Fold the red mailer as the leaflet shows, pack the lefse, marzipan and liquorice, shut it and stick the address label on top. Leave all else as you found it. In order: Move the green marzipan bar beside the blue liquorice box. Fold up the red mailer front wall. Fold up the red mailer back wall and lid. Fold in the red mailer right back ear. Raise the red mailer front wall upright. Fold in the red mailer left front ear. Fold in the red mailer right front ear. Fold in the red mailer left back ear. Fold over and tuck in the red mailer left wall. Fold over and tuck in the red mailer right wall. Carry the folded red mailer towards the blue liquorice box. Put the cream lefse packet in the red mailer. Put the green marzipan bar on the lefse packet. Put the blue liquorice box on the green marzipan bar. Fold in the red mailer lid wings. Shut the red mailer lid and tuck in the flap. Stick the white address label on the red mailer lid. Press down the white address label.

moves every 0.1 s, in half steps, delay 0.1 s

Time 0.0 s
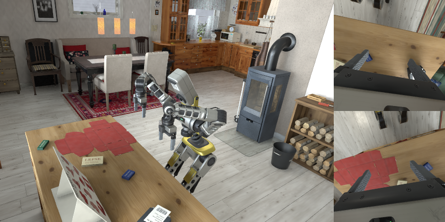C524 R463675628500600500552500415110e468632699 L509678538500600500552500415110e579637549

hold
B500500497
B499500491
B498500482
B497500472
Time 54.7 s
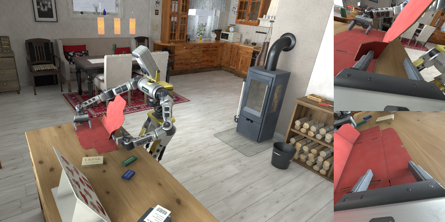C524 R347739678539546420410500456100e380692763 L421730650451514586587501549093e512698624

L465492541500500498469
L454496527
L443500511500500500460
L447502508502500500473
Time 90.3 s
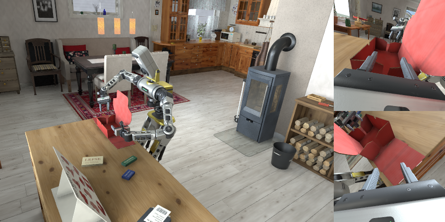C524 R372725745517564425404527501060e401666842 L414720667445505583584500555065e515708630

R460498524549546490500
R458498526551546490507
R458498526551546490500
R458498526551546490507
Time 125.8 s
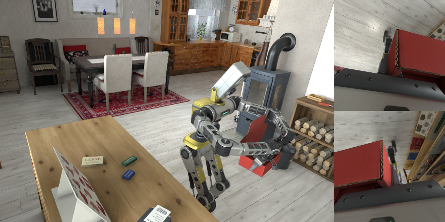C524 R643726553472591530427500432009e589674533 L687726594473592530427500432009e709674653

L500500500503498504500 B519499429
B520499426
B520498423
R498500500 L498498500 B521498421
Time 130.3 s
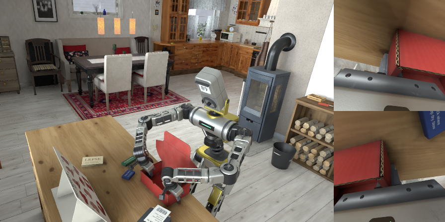C524 R490738545531592525435501576009e475679603 L528738499530592526436500577009e583679481

hold
R502498500504500497517 L502498500501500496517
R502484498502500500500 L502482498502500498500
R502450498495500507500 L502448500495498505500
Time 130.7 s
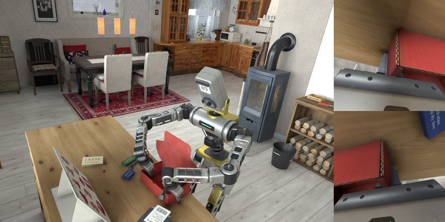C524 R490738545530592525436500576013e475679603 L528738499530592525436500577025e583679481

R502414500487500517504 L502414500487498517504
R500396502479500527500 L502396502479500527500
R493398505473500530509 L505398495478500531505
R464428534475500519500 L526424468495498536500
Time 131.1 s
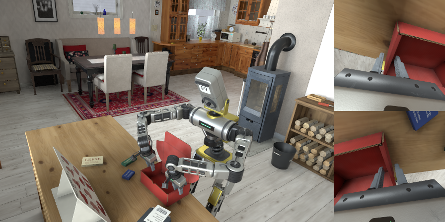C524 R490723545519597517435500576030e472671607 L529723499519597516435500576030e589671477

R431464562481502506509 L549454437516496538504
R413482576484502499500 L560470423528496537500
R411484578484500499509 L562470423528500539503
R411484578484500499500 L557464436525508544500
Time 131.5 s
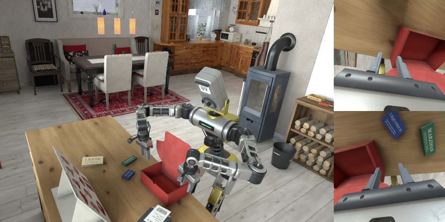C524 R477712556511599500436507577048e469667627 L537710488491597522436478574039e613668471

R409486575484504501510 L548458456517518548500
R397496557487510509500 L531456492506534550500
R385508537491516516511 L514456528492550551500
R377518516494522522500 L501458549484556552500
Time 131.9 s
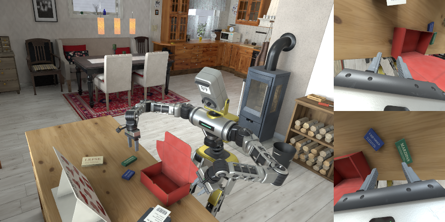C524 R457709571508599488438515577067e472666646 L548701479463585537460449577042e637670473

R372524503497528525510 L497456560482558552497
R373528496499530527500e492498469 L498456564479560551500
R373528496499528529511 L498456564477560551500
R371524497498528529500 L496456564480558553500
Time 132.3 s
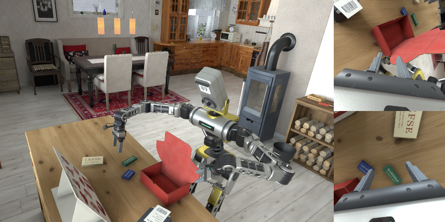C524 R430714573489598485452508587088e471667644 L548692491450574545516457589039e644670475

R373526496498530529510 L498458564480558553497
R373526496498530529500 L500458563479560551500
R381524497499528527500 L501460559481556549500e493502497
R426514496500518518500 L501474536488534531500
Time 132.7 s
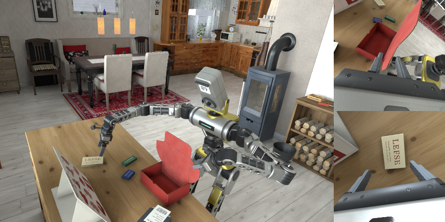C524 R402719573467594488471502596109e469669633 L548682505446562557565487575036e646671476

L500490512496512511500
R497500496
hold
hold
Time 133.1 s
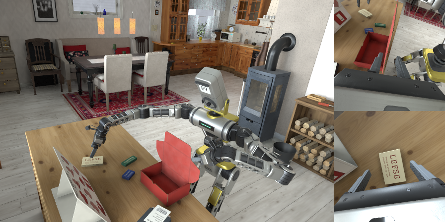C524 R393721573459591491479500598109e469670626 L548679510447557563577500564036e645671475

hold
hold
hold
R502500498
hold
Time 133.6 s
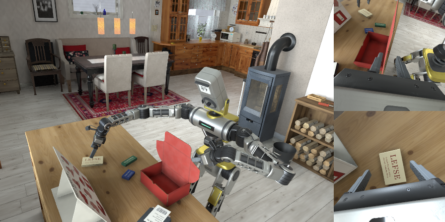C524 R393721573459591491478500598109e469670626 L548679510447557563576500565036e645671475

R500500498
hold
hold
R499528504
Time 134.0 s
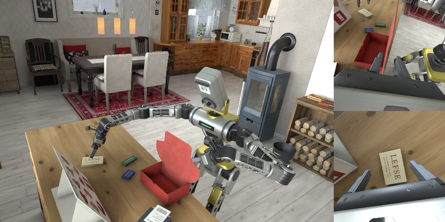C524 R393721572459591491478500598109e469670626 L548679510447557563576500565036e645671475

R498558511
R498574511
R499568506
R500552502
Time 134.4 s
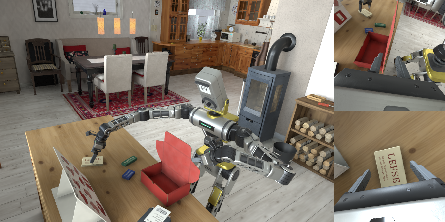C524 R393733574459591491479500598109e470674626 L548679510447557563576500565036e645671475

R500534500
R500516500
R500508500
hold
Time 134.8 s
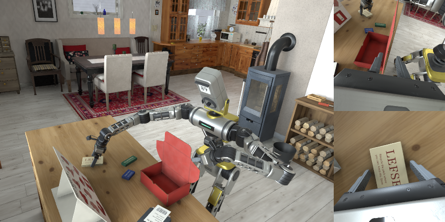C524 R393739574459591491478500598109e470678624 L548679510447557563576500565036e645671475

hold
R500500500500502500497
hold
hold
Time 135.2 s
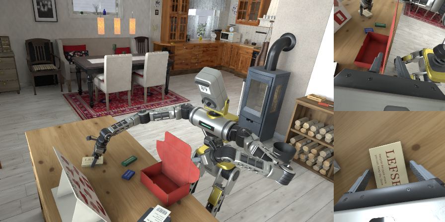C524 R393740574459591491479500598106e470678624 L548679510447557563576500565036e645671475

R500498500500500500497
hold
R500500500500500500497
hold
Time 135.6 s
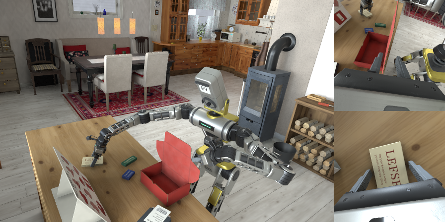C524 R393739574459591491479500598100e470678624 L548679510447557563576500565036e645671475

R500500500500500500497
hold
R500500500500500500497
hold
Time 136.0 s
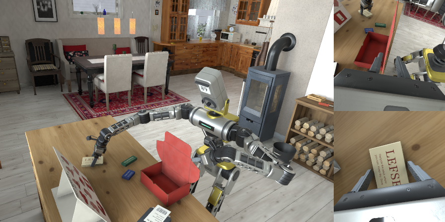C524 R393739574459591491479500598094e470678624 L548679510447557563576500565036e645671475

R500500500500500500497
hold
R500500500500500500497
hold
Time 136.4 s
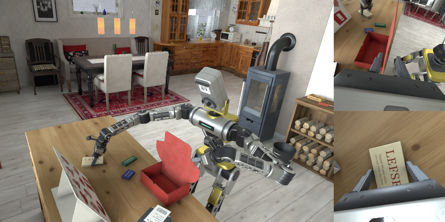C524 R393739574459591491479500598088e470678624 L548679510447557563576500565036e645671475

R500500500500500500497
hold
R500500500500500500497
hold
R500500500500500500497
hold
R500492500
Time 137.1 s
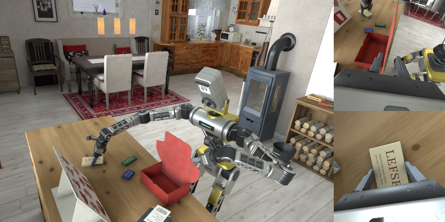C524 R393739574459591491479500598084e470678624 L548679510447557563576500565036e645671475

R500480500
R500452500
R500432500
R500448500
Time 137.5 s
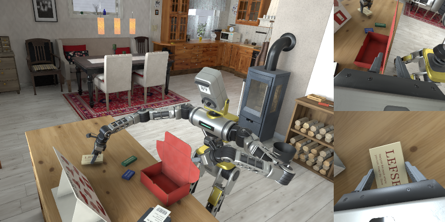C524 R393733574458591491479500598084e470676625 L548679510447557563576500565036e645671475

hold
R500500500
hold
hold
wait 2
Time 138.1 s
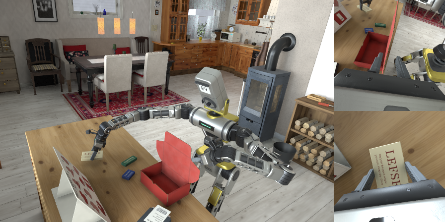C524 R393728574459591491479500598084e470673626 L548679510447557563576500565036e645671475

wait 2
R540488496502472500500
R580476491504444499500
R602468492506432499500
R612468488507426497500
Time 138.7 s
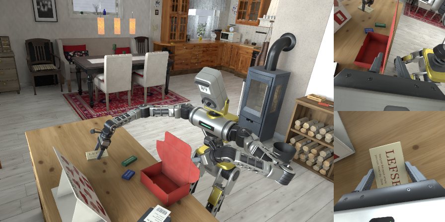C524 R404725573462591483455498589084e470672636 L548679510447557563576500564036e645671475

R617468485507422497500
R620468487507422497500
R622468488507422497500
R622468490507420497500
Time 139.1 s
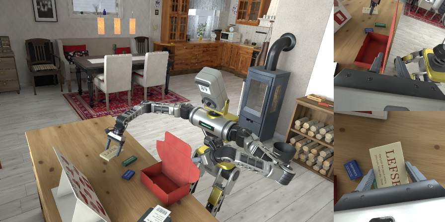C524 R429718570477593471414495550084e473670650 L548679510447557563576500564036e645671475

R622466486507420497500e506482519
R623468482507422497500
R622478468507428497500
R618490446506438497500
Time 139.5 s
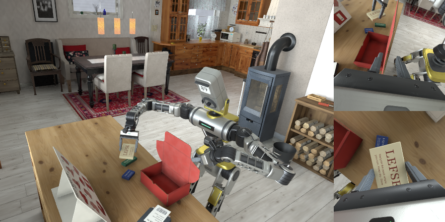C524 R455712567497595468400495495084e474667654 L548679510447557563576500564036e645671475

R610498426506448499500
R602504415504456499500
R597508412504462497500
R597510412504464497500e491500390
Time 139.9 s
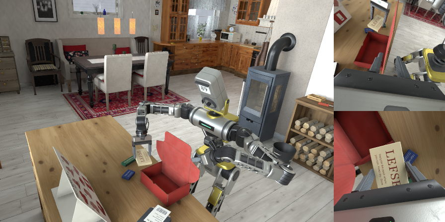C524 R478712551509596473409496458084e470668640 L548679510447557563576500565036e645671475

R596510410504464499500
R595508410502464500500
R590524417502466498500
R582546427502470498500
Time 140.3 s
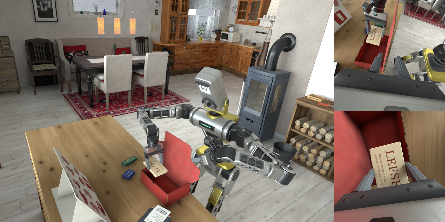C524 R499715532516596479424499435084e470669615 L548679510447557563576500565036e645671475

R557578448502478500500
R526608475
R505598495498498500500
R498560502
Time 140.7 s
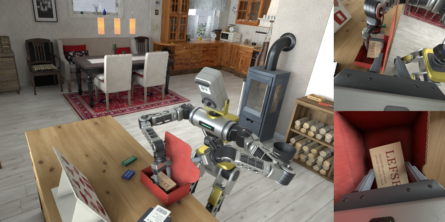C524 R509733522519597483433500426084e475676600 L548679510447557563576500565036e645671475

R496528503500500500500
R498514500500500500512
R500506500
hold
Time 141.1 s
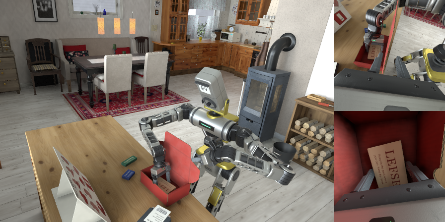C524 R509739522519597482433500426096e476681600 L548679510447557563576500565036e645671475

hold
hold
R498486500
R498462500
R500434500
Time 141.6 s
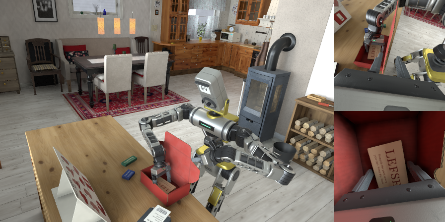C524 R509738523519597483433500426096e476680601 L548679510447557563576500565036e645671475

R502410500
R500426500
R500466500
hold
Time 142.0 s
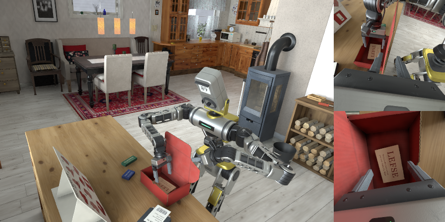C524 R509722523519597482433499426096e475673600 L548679510447557563576500565036e645671475

hold
R496494503500500500496
R479466518500506500500
R457442539502512500494
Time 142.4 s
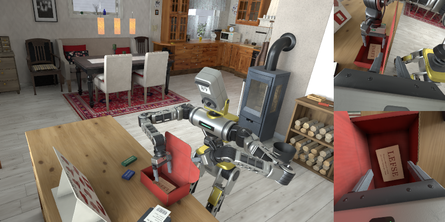C524 R508721523519597483433500426092e474673600 L548679510447557563576500565036e645671475

R433452562502516500500
R417476577502520500493e478484596
R411492585502524500500e484490605
R409496585502524500494e493496599
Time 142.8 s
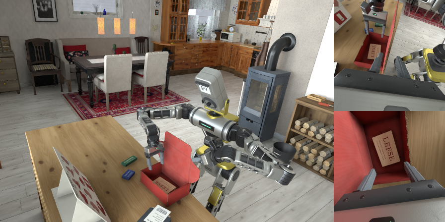C524 R495712535517597481425500434079e470668615 L548679510447557563576500565036e645671475

R409496585502522500500e500498594
R409496585502524500494e505492591
R411498585502530502500
R412500582504540501497
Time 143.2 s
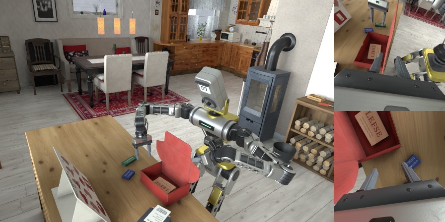C524 R475711553514597479414501449067e470667636 L548679510447557563576500565036e645671475

R421512577504558501500
R435524566506578501500
R455530552506588501500
R469534539506590501500
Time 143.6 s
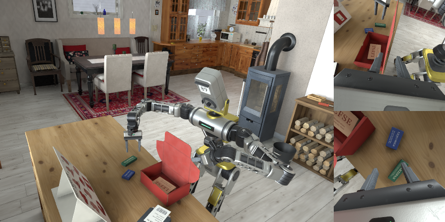C524 R458713570504598479401502489064e473667651 L548679510447557563576500565036e645671475

R476534533506588501500
R479532531506582501500
R488520521504552501500
R495506507500520500500
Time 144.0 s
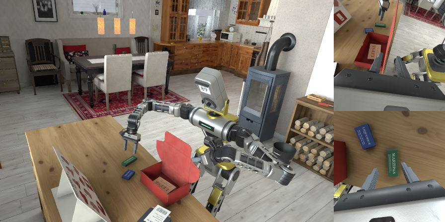C524 R452721578491598485414500552064e475668656 L548679510447557563576500565036e645671475

hold
R500500500500500500500
R500506500
R500530502
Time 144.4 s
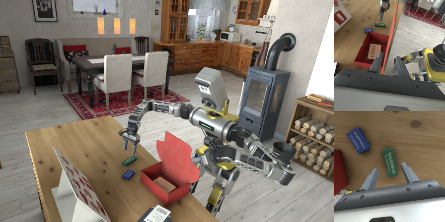C524 R452721579490598486419500559064e475668657 L548679510447557563576500565036e645671475

R500556502500502500500
R498568502e499508496
R500568502e499508494
R500550500e499510494
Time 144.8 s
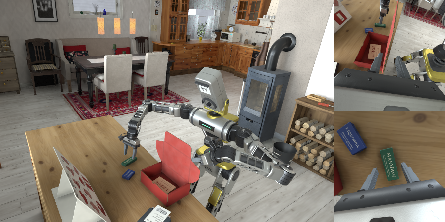C524 R452732579490599486420500560064e475670656 L548679510447557563576500565036e645671475

R500534502e499510496
R500518500e499506496
R500508500e499502496
Re500500498
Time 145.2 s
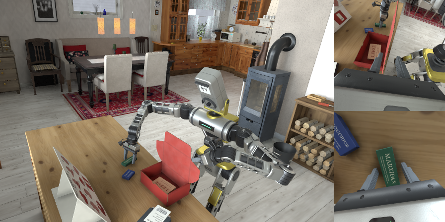C524 R452740579490598486420500560064e475672656 L548679510447557563576500565036e645671475

hold
R502500500500500500497
hold
R500500500500500500497
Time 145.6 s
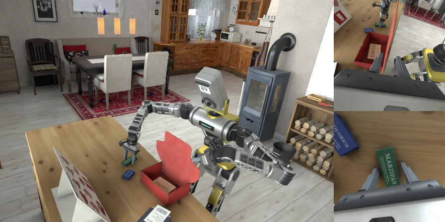C524 R452740579490598486420500560061e475672656 L548679510447557563576500565036e645671475

hold
R500500500500500500497
R500500500
R500500500500500500497
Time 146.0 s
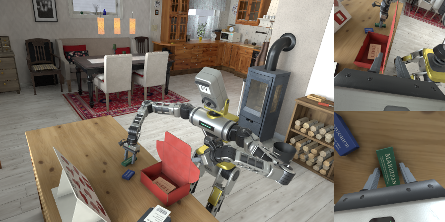C524 R452740579489598486420500560055e475672656 L548679510447557563576500565036e645671475

hold
R500500500500500500497
hold
R500500500500500500497
